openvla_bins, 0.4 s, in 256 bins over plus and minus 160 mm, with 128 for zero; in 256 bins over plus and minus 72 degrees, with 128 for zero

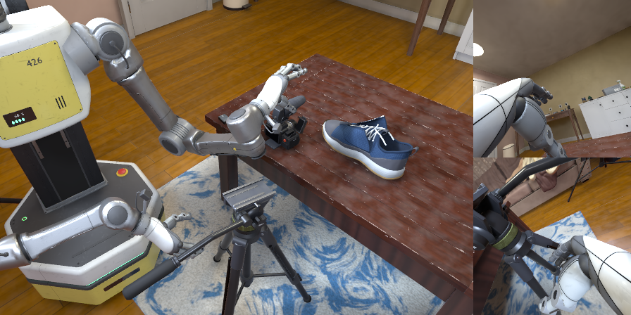R -120 210 1054, 64 -6 77, 49 80 -34, 74, tips 11 6 134, 25 96 136, 7 96 136, -11 96 131. L 187 -203 1115, 70 -6 71, -13 97 21, 104, tips 9 10 133, 25 -113 135, 6 -112 135, -11 -113 131. Camera 1331, -2 -73 -68

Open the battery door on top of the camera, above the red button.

128 128 128 128 128 128 182 128 128 128 128 128 128 128 128 128 128 128 128 118 116 106 128 128 128 255 128 128 128 128 128 128 128 128 128 128 128 128
